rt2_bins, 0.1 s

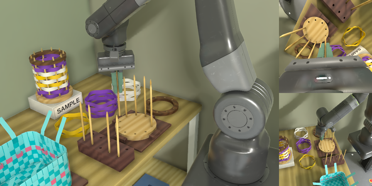R 461 -84 150, 0 1 -100, 82 57 1, 5. Camera -23 680 613, 41 -78 -47, -89 -45 -4

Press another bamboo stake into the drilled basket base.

0 128 128 124 128 128 128 255
